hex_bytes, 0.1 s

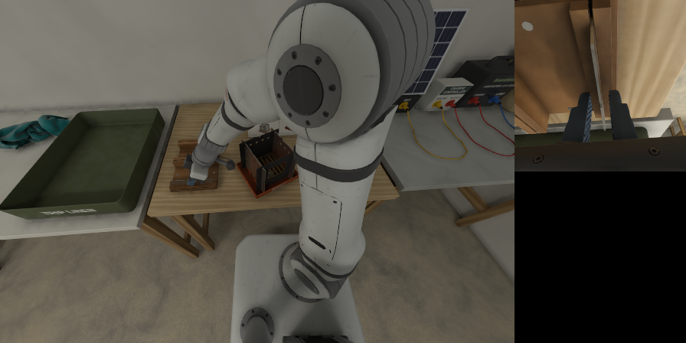R -233 518 335, -53 85 -4, 8 1 -100, 18. Base. Camera 564, 0 81 58, 100 0 0

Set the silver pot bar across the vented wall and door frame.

8027FD809800800800D64800800800
